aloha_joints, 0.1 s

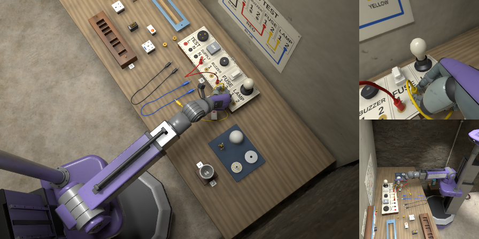R joints -19 93 55 -2 -39 70, 723 261 62, 33 68 -65, 85 -51 -10, 0, tips 15 41 122, 16 63 122, 7 33 71, -8 29 65, -17 31 57. Torso joints 461. Base. Camera 428 -200 1391, 6 29 -96, 93 -37 -6
[-0.328, 1.631, 0.055, -0.037, -0.685, 1.225, 0.00, 0.015, 0.041, 0.122, 0.016, 0.063, 0.122, 0.007, 0.033, 0.071, -0.008, 0.029, 0.065, -0.017, 0.031, 0.057, 0.461, 0.000, 0.000, 0.000]

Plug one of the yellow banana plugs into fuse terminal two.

[-0.329, 1.617, 0.056, -0.039, -0.676, 1.226, 0.00, 0.019, 0.069, 0.107, 0.021, 0.034, 0.112, 0.007, 0.033, 0.071, -0.008, 0.029, 0.063, -0.016, 0.031, 0.058, 0.461, 0.000, 0.000, 0.000]
